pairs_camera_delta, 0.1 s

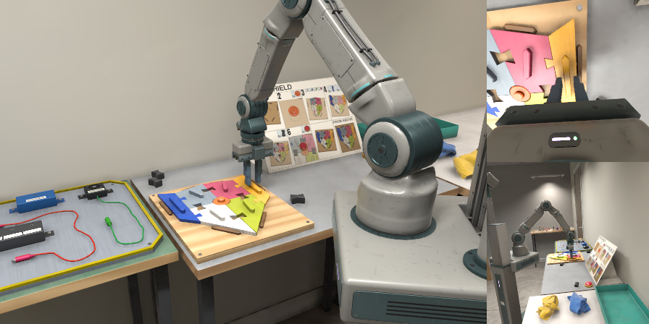R 28 52 1272, 2 93 37, 89 -18 43, 22. Base. Camera 569, -1 -93 -37

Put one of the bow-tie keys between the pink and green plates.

position x=+20 y=-24 z=+2 rotation rx=+0.0 ry=+0.7 rz=+0.3 grip=+28 | base forward=+0 left=+0 turn_left=+0.0
